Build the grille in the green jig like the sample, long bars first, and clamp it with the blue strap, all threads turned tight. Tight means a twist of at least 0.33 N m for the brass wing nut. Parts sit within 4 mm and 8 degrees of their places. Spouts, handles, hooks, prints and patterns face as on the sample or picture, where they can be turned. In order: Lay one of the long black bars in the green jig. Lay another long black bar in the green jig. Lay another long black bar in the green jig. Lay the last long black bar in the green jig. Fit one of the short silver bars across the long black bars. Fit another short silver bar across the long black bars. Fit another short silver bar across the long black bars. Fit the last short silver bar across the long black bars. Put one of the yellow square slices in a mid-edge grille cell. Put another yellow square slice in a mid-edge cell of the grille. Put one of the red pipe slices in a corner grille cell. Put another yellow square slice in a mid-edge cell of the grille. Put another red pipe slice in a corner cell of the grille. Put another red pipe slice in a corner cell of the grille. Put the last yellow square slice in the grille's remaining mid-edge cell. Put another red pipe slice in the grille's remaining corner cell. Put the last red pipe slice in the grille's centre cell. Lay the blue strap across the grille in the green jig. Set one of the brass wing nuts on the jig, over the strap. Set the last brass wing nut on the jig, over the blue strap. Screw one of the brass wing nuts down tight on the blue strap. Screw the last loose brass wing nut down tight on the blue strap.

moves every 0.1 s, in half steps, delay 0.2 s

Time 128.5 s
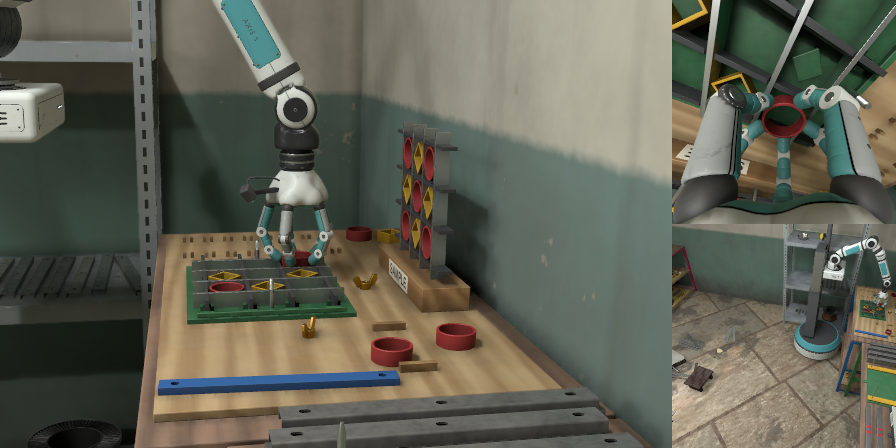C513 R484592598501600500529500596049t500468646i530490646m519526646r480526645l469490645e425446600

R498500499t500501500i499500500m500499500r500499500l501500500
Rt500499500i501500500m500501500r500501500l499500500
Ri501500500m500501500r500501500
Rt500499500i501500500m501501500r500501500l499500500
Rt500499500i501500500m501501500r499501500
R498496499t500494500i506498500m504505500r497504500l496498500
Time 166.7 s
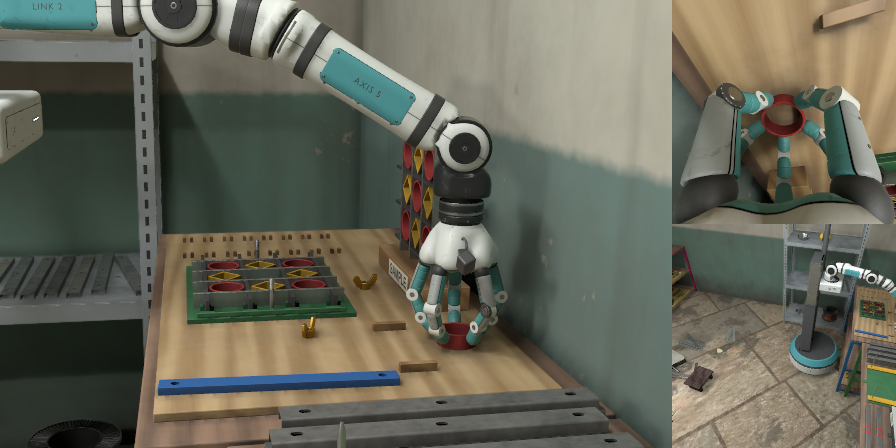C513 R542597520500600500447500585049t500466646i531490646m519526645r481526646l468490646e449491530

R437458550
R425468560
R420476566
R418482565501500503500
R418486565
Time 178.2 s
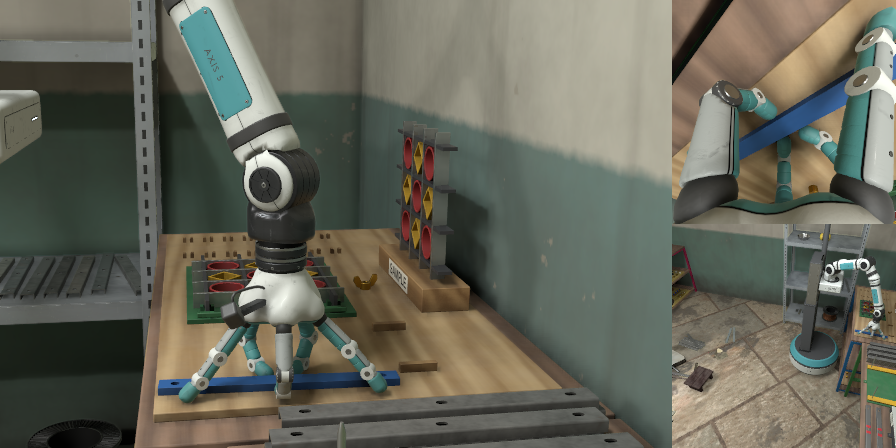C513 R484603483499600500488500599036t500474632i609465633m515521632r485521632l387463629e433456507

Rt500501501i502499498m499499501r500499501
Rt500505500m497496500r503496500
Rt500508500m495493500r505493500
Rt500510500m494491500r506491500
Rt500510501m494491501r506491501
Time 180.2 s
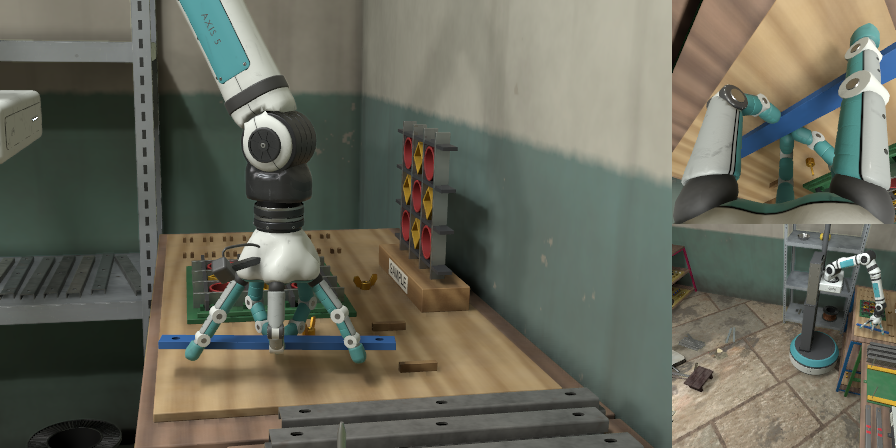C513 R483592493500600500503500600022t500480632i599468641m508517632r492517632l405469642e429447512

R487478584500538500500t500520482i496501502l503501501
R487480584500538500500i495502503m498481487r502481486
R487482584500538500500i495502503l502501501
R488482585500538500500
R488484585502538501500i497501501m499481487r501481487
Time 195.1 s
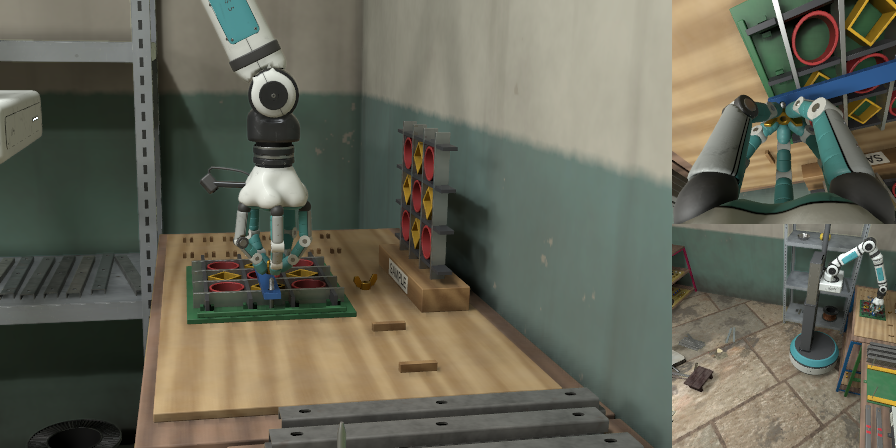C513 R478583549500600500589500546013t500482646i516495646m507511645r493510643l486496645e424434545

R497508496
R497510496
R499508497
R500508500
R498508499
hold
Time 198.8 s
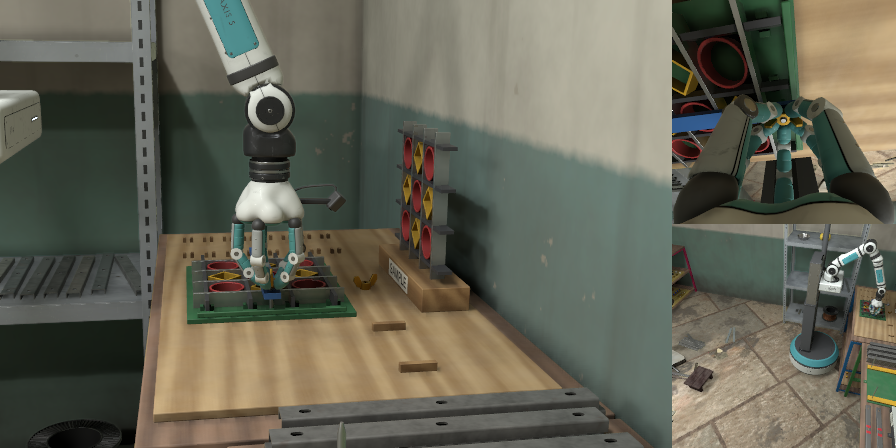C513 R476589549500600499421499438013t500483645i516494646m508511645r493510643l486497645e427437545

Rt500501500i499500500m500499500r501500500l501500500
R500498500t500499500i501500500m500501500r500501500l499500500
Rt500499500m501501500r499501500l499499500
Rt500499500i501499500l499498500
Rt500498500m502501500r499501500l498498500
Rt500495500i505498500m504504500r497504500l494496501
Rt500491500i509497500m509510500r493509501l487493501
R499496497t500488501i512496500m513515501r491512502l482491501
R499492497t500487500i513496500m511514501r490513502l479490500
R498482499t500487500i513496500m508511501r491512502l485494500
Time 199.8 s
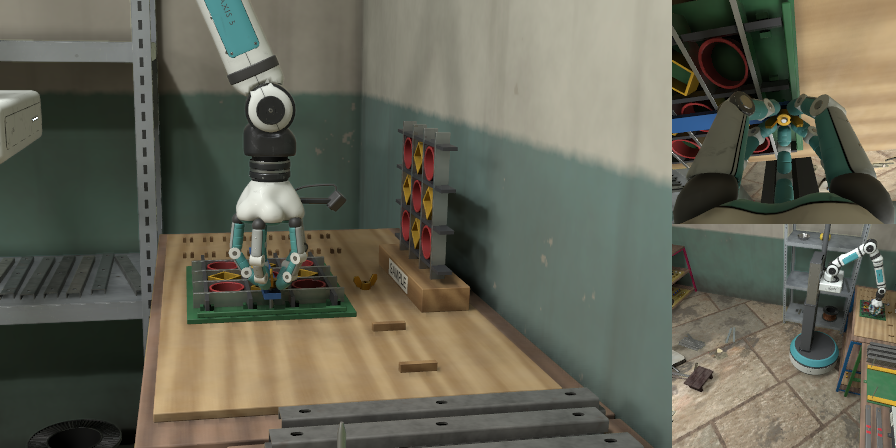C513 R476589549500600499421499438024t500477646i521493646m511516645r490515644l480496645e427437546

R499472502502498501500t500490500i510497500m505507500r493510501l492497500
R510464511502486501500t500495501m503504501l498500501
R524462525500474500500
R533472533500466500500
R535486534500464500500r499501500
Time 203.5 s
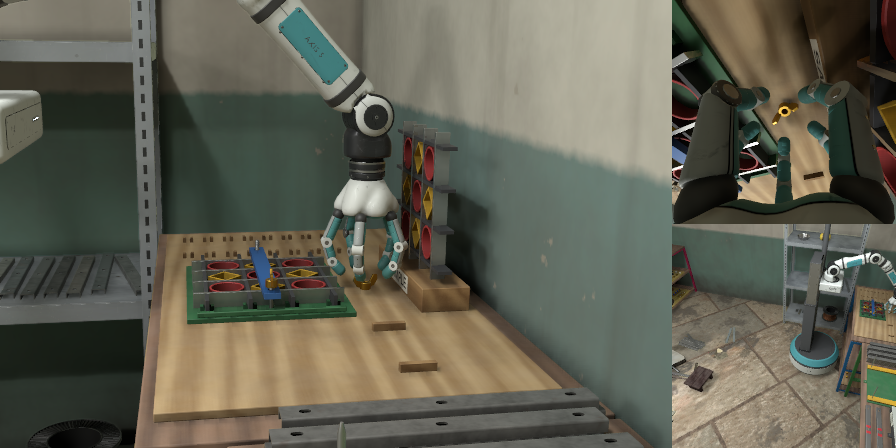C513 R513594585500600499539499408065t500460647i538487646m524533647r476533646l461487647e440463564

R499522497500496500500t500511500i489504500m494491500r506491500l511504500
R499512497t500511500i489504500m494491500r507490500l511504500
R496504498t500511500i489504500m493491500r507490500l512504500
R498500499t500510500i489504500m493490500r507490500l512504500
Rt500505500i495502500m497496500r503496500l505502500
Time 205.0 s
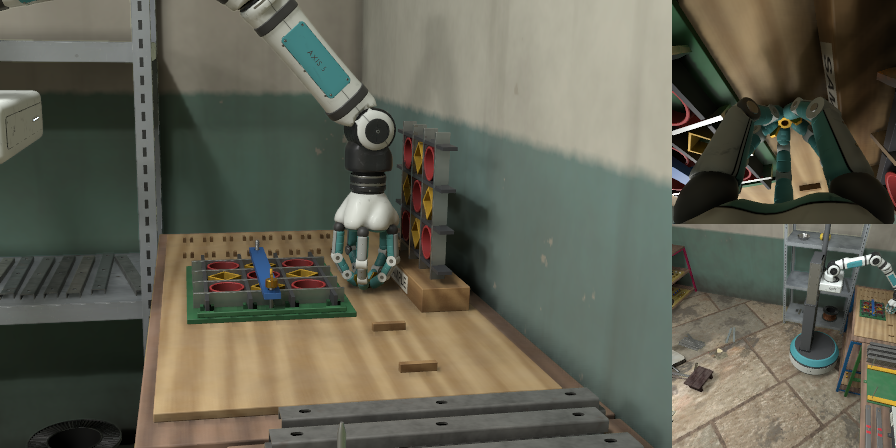C513 R513599585499600500545500411015t500487644i513494644m510513646r490513645l487494644e441467564

R428450535500474500500
R418458538502470501500
R414466541502468501500
R413470543500468500500t500504498i496505497m492492495
R413474543500468500500
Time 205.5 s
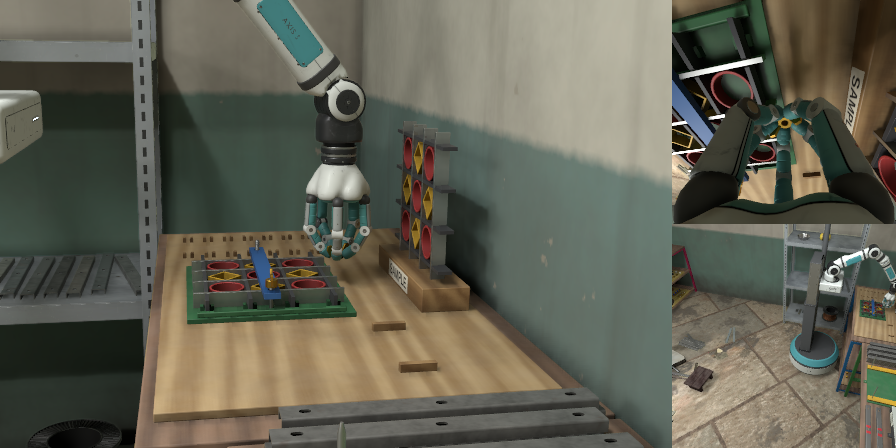C513 R499587593500600500560500420015t500487644i513494644m510513645r490513645l487494644e433451567

R411478542501466503500
R414484541501468503500
R420490537500470500500
R435500529500476500500m492491494r507491494l505506497
R455506521502484501500
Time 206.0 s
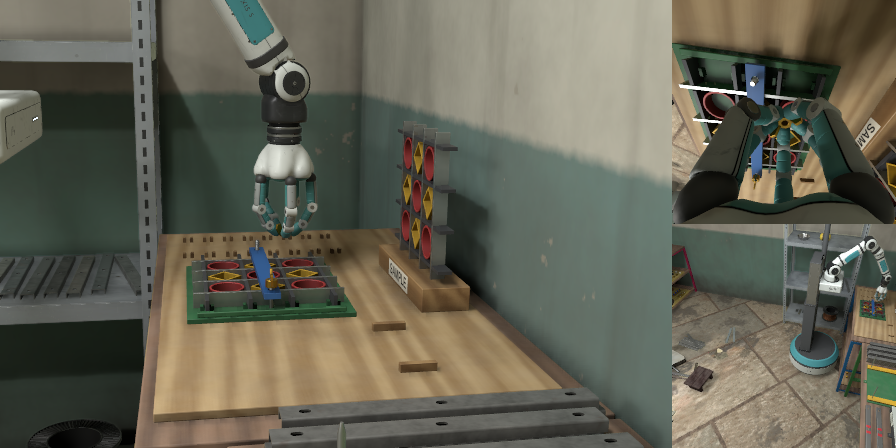C513 R476581605500600500582500442015t500487644i513494644m510513646r490513645l487494644e420439573

R475508510501492503500
R489506504
hold
hold
hold
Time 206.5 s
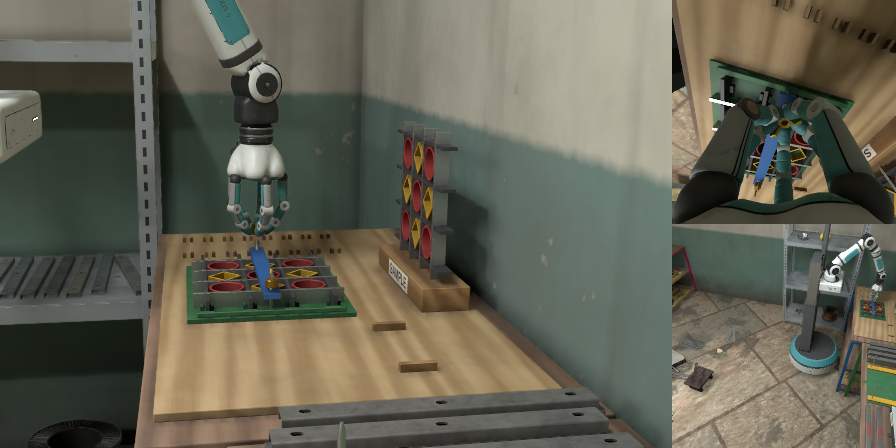C513 R466583610499600500589501454015t500487644i513494644m510513646r490513645l487494645e416437577

R499506497
R499512497501500498500
R497512496i497505498m492491493
R497508496
R499508497
R499508497
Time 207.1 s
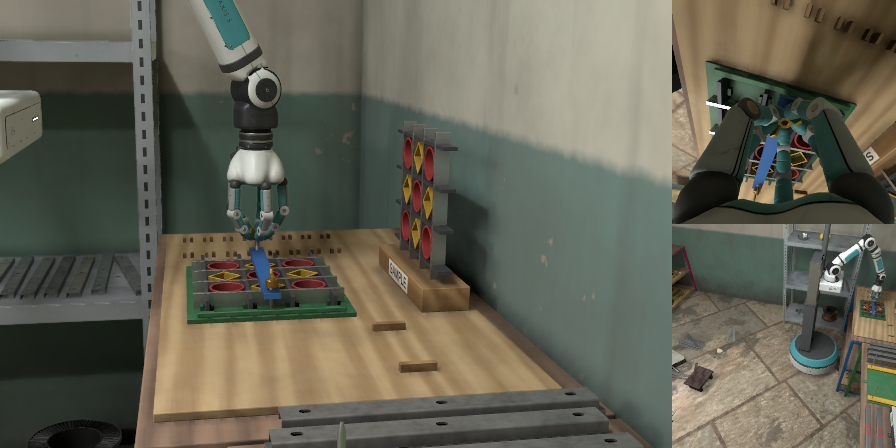C513 R466585610499600500589501454015t500487644i513494644m510513646r490513645l487494645e417439578

R498504499
R498500499
hold
hold
R499504497
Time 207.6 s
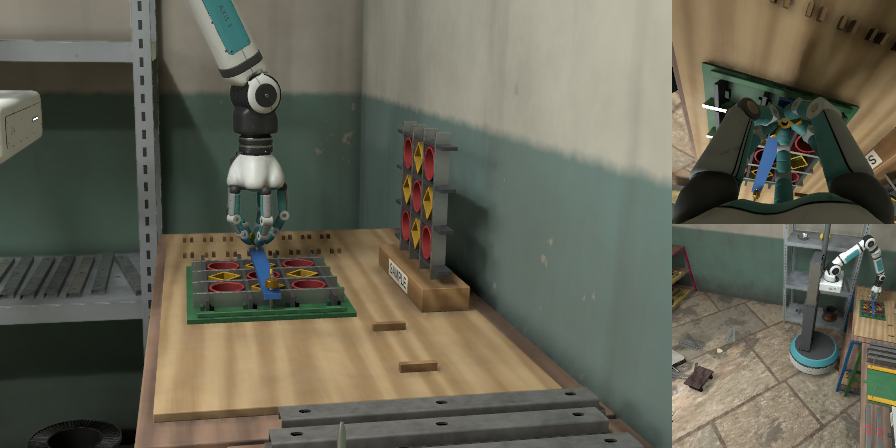C513 R466587610500600500589500454015t500487644i513494644m510513645r490513645l487494645e418440578

R499508497
R499508497t500503498i497506498r508491493l504506497
R498506499500502500500
R498504499500522500500r507492494
R498504499500546500500
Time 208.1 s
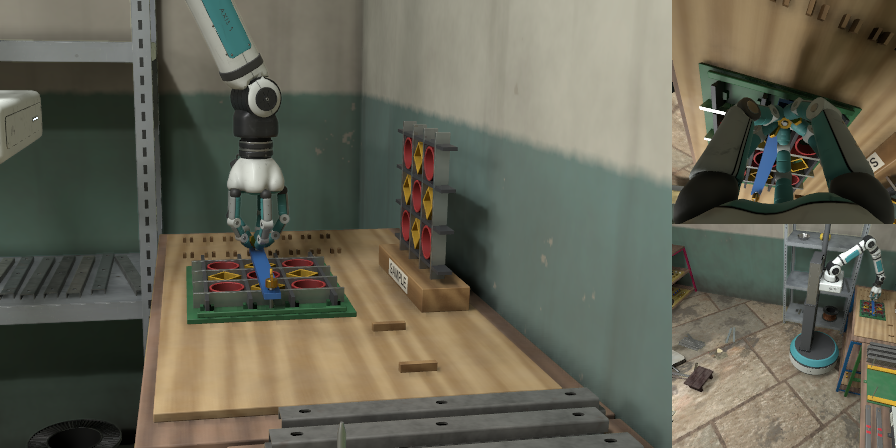C513 R466589610499600500589500454014t500487644i513494644m510513645r490513645l487494645e419441579

R498504499500574500500i498506498l504506497
R501504498500594500500
R501504498500604500500
R501502498500606500500
R499502497500606500500
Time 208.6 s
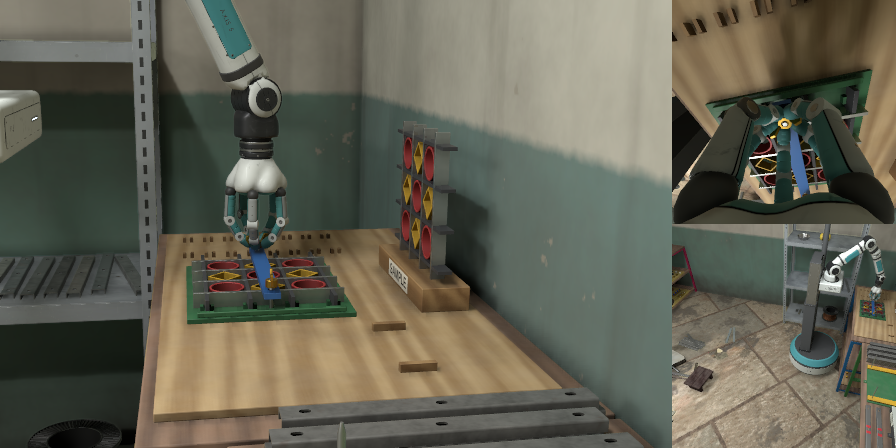C513 R466589610500600500547500412015t500487644i513494644m510513645r490514645l487494644e419441579

R499504497500606500500
R499502497500586500500
R499502497500560500500
R499502497500532500500r507491494
R499502497500512500500r506491495
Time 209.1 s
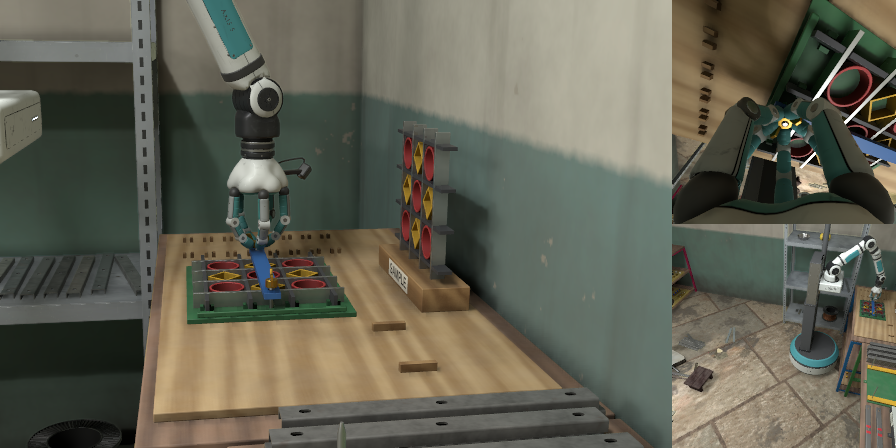C513 R466589610500600500463500407015t500487644i513495644m510513645r490514645l487495644e419441579

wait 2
Rt500502499i499504499m495495496r504495497l502503498
R497500496t500501500i500501500m499499500r501499500l500501500
Rt500499500i501500500m501500500r500501500l499500500
Ri501500500m501500500
Rt500499500i502500500m500501500r500501500l499500500
Rt500498500m500501500r499501500l498500500
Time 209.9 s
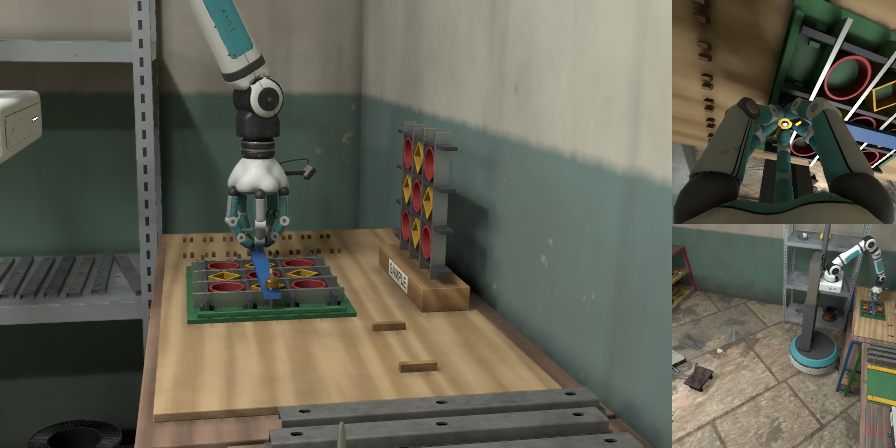C513 R467589610500600500454500411017t500486644i513494644m511514646r489515646l486494644e419441579

Rt500496500i505499500m502504499r497503499l495499500
Rt500490501i512498501m505508500r495507500l489498501
Rt500486502i518496502m507510501r493510501l482496502
Rt500484502i523495502m508511501r492511501l480496502
Rt500485501i516496502m508511501r492511501l486496501
Rt500487501i511497501m508510501r493511501l489497501
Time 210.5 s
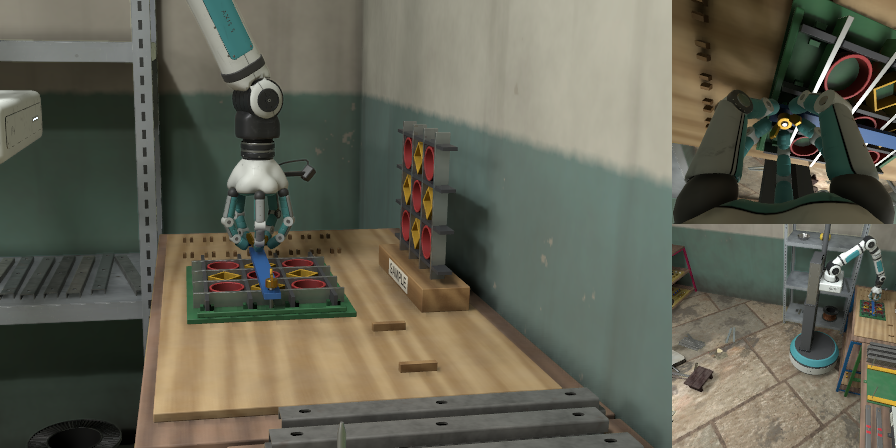C513 R466589610499600500454499411038t500474646i526491645m516522646r483522646l474491645e419442579

Rt500488500i508497500m508510500r493511500l491497500
Rt500491500i506498500m506508500r495508500l492497500
R496492494t500494500r497504500l495498500
R492486485
R487484476
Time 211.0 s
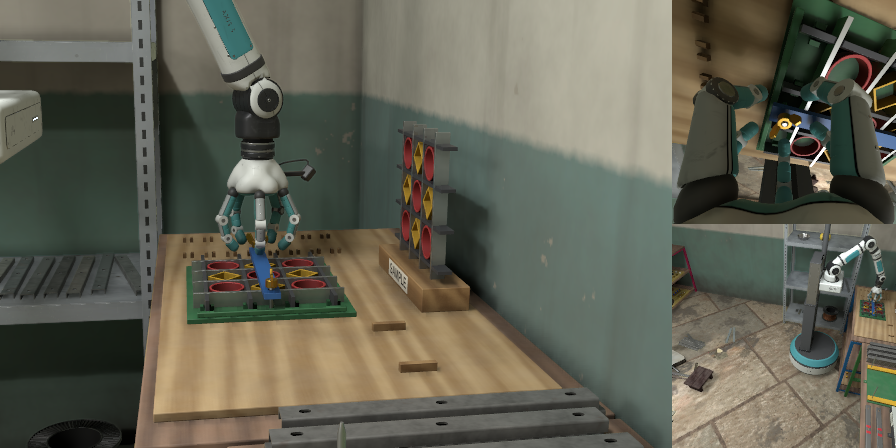C513 R466589610499600500454499411073t500456646i543486646m527536646r474537647l458486646e419442579

R487484472
R493490472500492500500
R506496474500480500500
R518498471500474500500
R526498468500474500500
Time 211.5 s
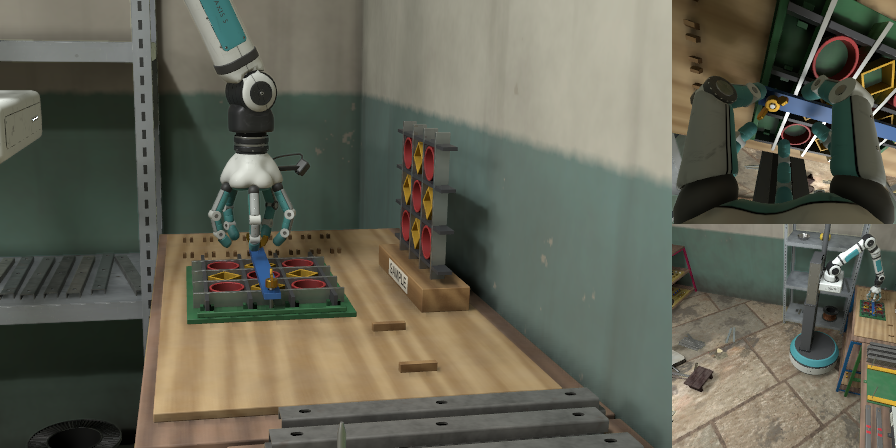C513 R464586604499600500458500409076t500454647i543486646m528538646r473537647l456486646e418438575

R518498462500474500500
R505500458500472500500
R491498463500472500500
R481498471500474500500
R472498484500474500500t500502500
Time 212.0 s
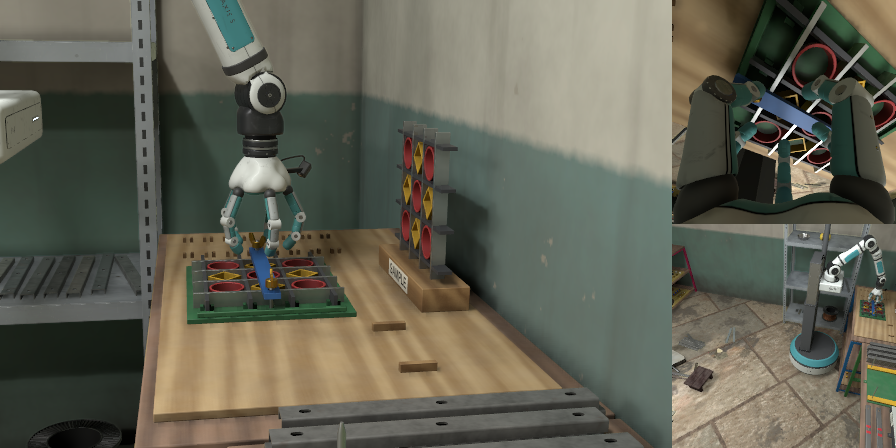C513 R469586596499600500480500402077t500452647i543486646m528538646r473537647l456486646e420437571

R470498499500474500500
R474498517500474500500t500502500
R483500527500472500500
R496500536500472500500
R511498538500474500500t500498500
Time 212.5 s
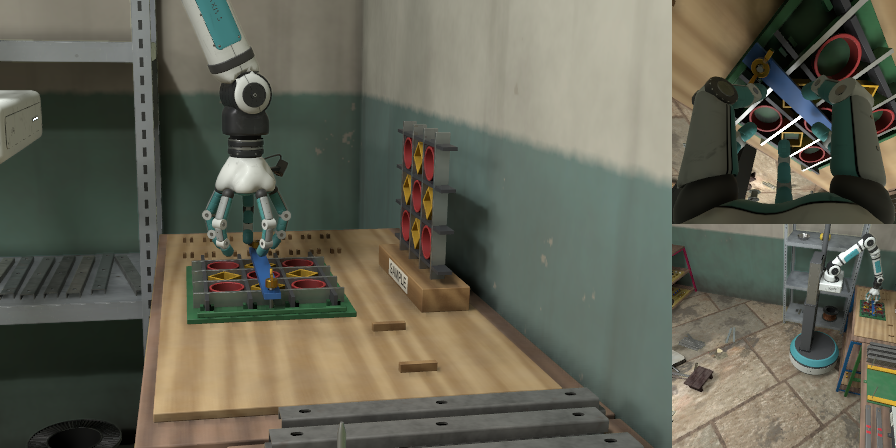C513 R463586594499600500504500400075t500455647i543486646m528538646r473537647l456486646e418435570

R525498536500474500500
R537500529502474501500t500497500
R546498515502474501500t500497500
R548498501501474498500
R544498487501474498500
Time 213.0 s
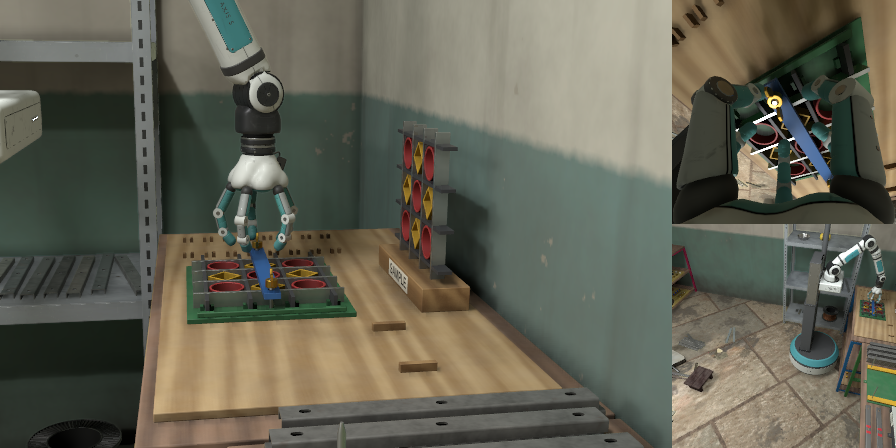C513 R467586604499600500529500404076t500455646i543486646m528538646r473537647l456486646e419439575

R536498475500474500500
R524498469500474500500
R510498465501474498500t500502500
R493500468501474498500t500503500
R482498474500474500500
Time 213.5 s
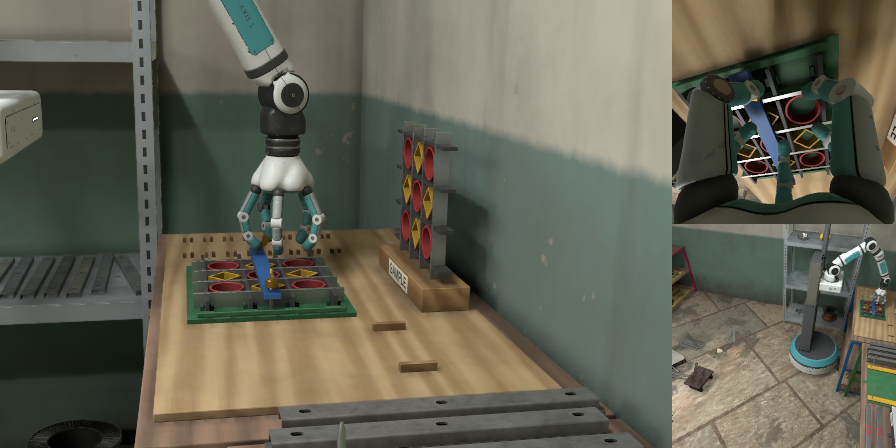C513 R478586600499600500554500416078t500451647i544486646m528538646r473537647l456486646e424442573

R470498488500472500500t500503500
R466498502500472500500t500502500
R469500519500474500500
R476498531500474500500t500499500
R487498541500472500500t500498500
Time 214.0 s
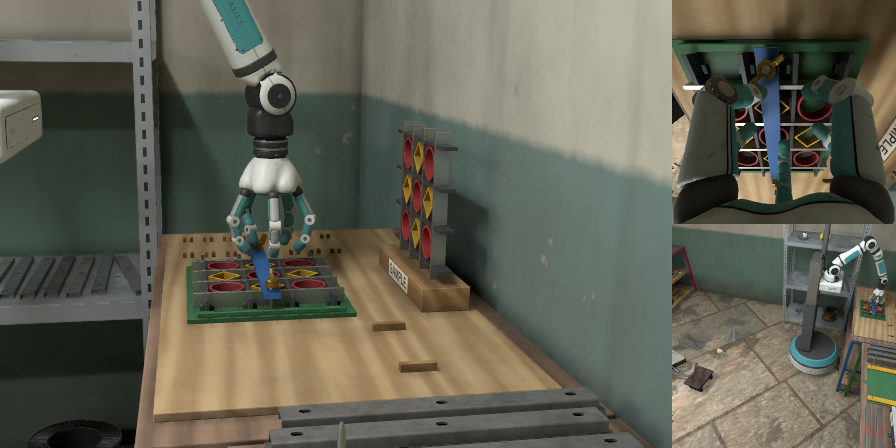C513 R472586597500600500573500432075t500456646i543486646m528538646r473537647l456486646e422439571

R500498547500472500500t500497500
R514500544500474500500t500497500
R529500538500474500500t500497500
R536498526502474501500
R541498513502474501500
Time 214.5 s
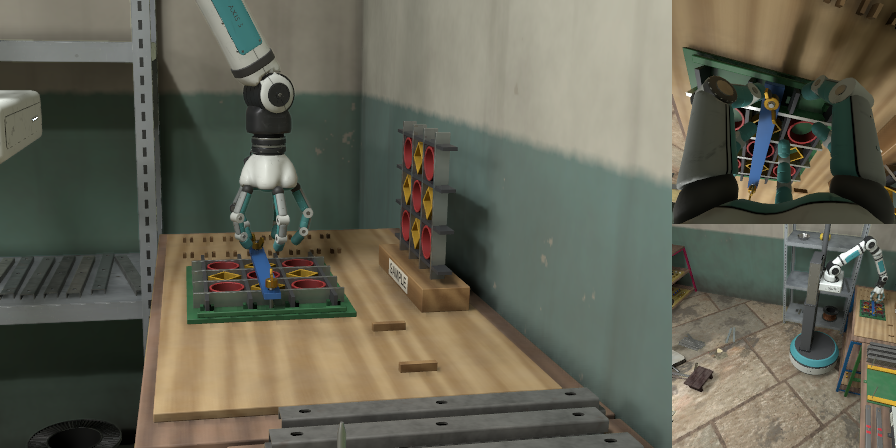C513 R472587608500600499588500453076t500454646i544486646m528538646r473537647l456486646e421441576

R540498499501474498500
R534498485501474498500
R523498475500474500500t500502500
R510498469500474500500t500503500
R491498472500474500500t500504500
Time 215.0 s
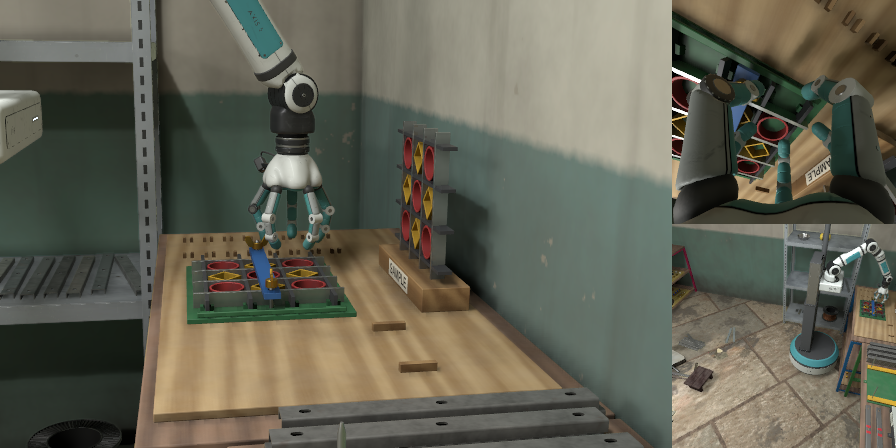C513 R482587610500600500597500474078t500451647i544486646m528538646r473537647l456486646e425446577

R476498475500474500500
R467498486501472498500
R461498499500472500500
R459498516500474500500t500498501
R464498529500474500500
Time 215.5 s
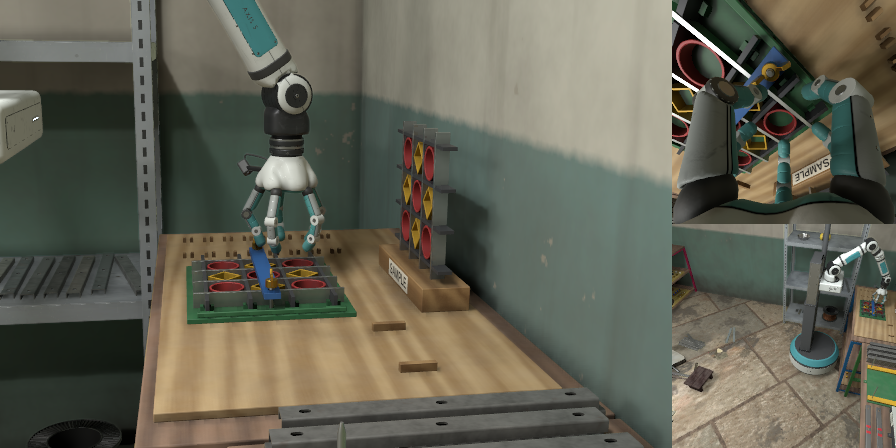C513 R479587604500600500600500499075t500456646i544486646m528538646r473537647l456486646e424444574

R474500541500474500500t500497501
R487500547500474500500t500497500
R501498545502474501500
R513498542502474501500
R525498532500474500500
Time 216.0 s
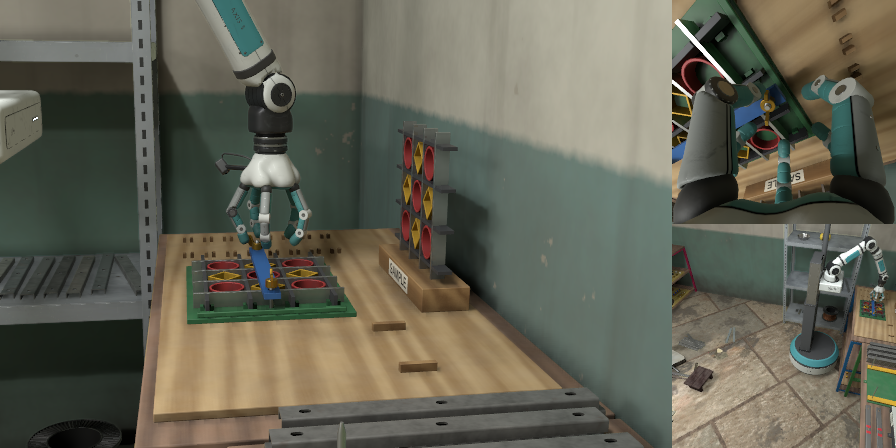C513 R472587614500600499597501526077t500453647i544486646m528538646r473537647l456486646e420443579

R533498520500474500500
R533498505503474499500
R528498489503474499500t500503499
R517498477500472500500
R506498469500472500500t500504499
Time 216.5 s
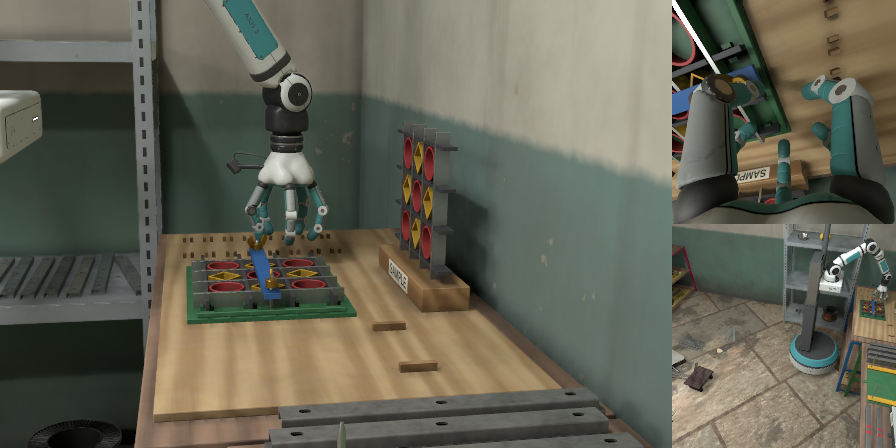C513 R479587620499600500587501549078t500451647i544486646m528538646r473537647l456486646e423448582

R490498469500474500500t500502500
R476498471501474498500
R462498478501474498500
R454498489500474500500t500497501
R453498506500472500500
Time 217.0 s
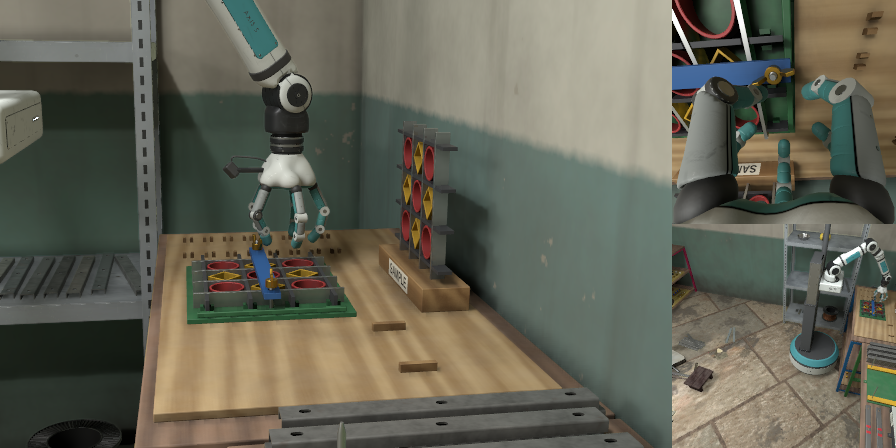C513 R478587613500600500572500569074t500457646i544486646m528538646r473537647l456486646e423446579

R453500520500472500500t500496501
R460498532500474500500
R472498540500474500500
R489498541500474500500t500499500
R503498539500474500500
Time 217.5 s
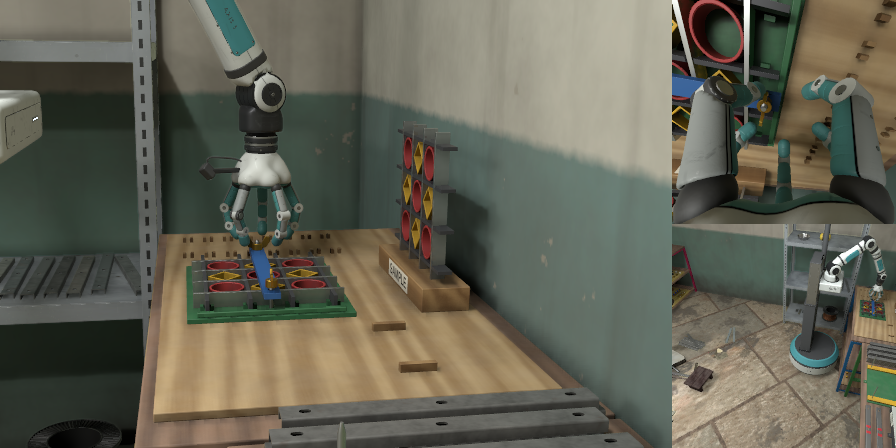C513 R467587618500600500552500585077t500452647i544486646m528538646r473537647l456486646e418442581

R516498527502474501500t500501499
R521498517502474501500t500503499
R517498506500474500500t500504499
R506496501500474500500t500505499
R501496498501482498500t500504500
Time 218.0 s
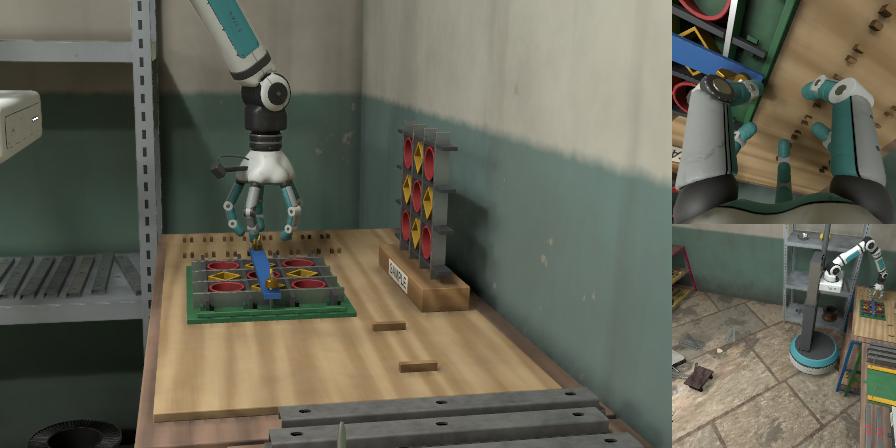C513 R469587626499600500530500595078t500451647i544486646m528538646r473537647l456486646e418446585

Rt500503500
hold
hold
R500488496t500501500m499499500r501499500l501500500
R500474491t500504500i496501500m497497500r503496500l504501500
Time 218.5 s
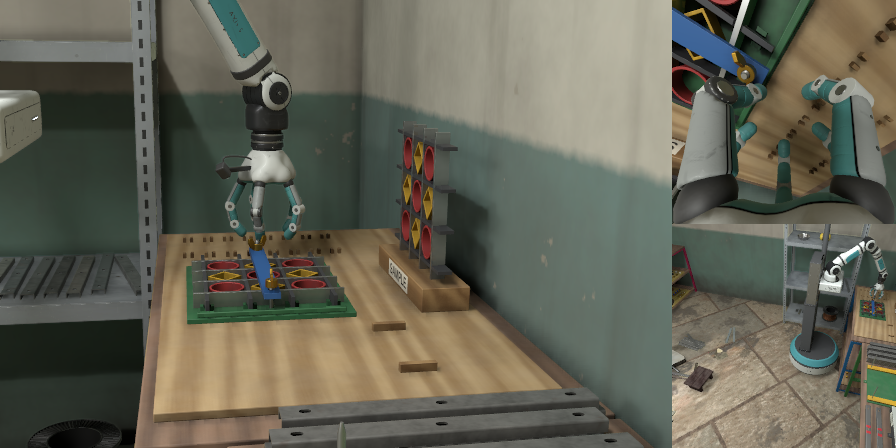C513 R469587626500600500520500598075t500455646i544486646m528538646r473537647l456486646e418446586

R493458468t500504500i493502500m495494500l507502500
R487452443t500504500i491503500m494492500r503496500l504501500
R482480430t500504500i496501500m497496500r503496500l504502500
R482520430t500504500i496501500m497496500r503496500l504502500
R487544452499500502500m499498500r502496500
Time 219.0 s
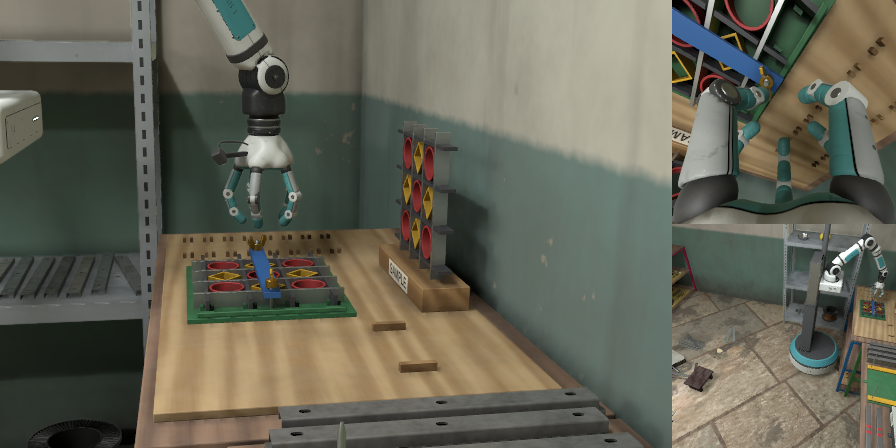C513 R468579618500600500520500598063t500460646i537488646m523532647r476533647l461487646e416439581

R493544477t500502500i495502499m497495499r503496499l504501499
R497530492t500500501i500500501m500499500r501499500l501500500
R500512496t500501500i499500500m499498500r501498500l502500500
R497502496i501500500m501501500r500501500l500500501
hold
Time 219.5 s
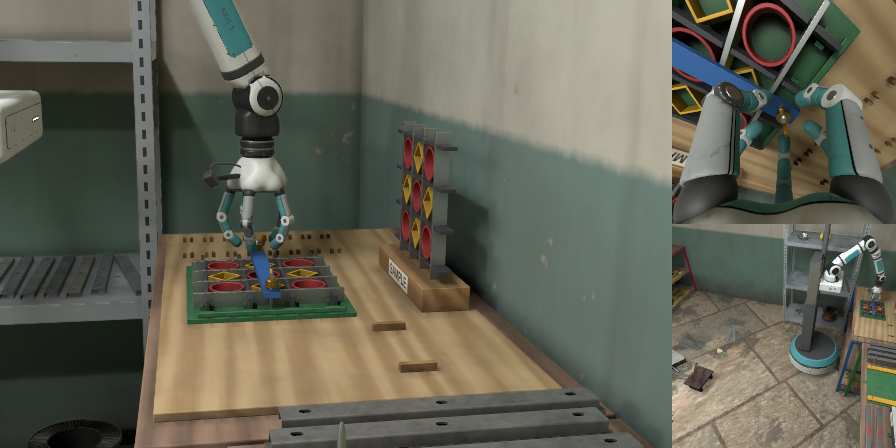C513 R466588610499600500520500598054t500464646i533489646m520528646r479529646l466489646e419441578

R498498499
hold
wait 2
R499500497500506500500t500503500i498500500m498498500r501497500l504501499
R501500498500510500500t500506500i495502500m496495500r503495500l507502499
R500500500501506498500t500509501i491503501m494493501r505492501l510503500
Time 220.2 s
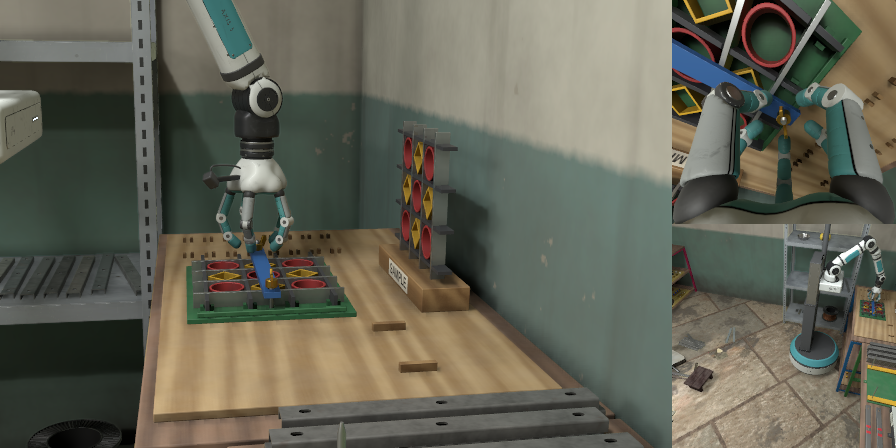C513 R466589610499600500520500598055t500464646i534489646m521529646r479529646l466489647e419441579

Rt500511500i490503500m494491500r507491500l511504500
Rt500511500i489503500m493491500r507490500l511504500
Rt500506500i489503500m494491500r507491500l507502500
Rt500505500i495502500m497496500r500500499l505502500
R497498496501504498500t500505500i495502500m497496500l504501500
